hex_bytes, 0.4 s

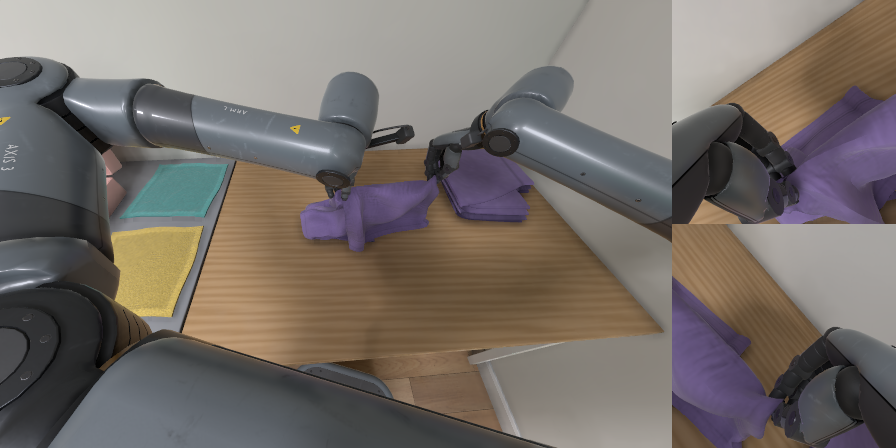R 238 351 412, 3 100 -10, -36 10 93, 0, tips 16 44 121, 24 57 125, 6 52 122, -13 50 121. L 18 350 364, 5 98 -17, 23 -18 -96, 2, tips 16 -39 123, 24 -57 125, 6 -58 126, -13 -50 121. Base. Head 14 52. Camera 518, 0 79 61, 100 0 0

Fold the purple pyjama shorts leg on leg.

8565DBB498B3829802FFF8008008008008008008008008008008008007F79CCB686D68077F9FFF800800800800800800800800800800800800800800800800800
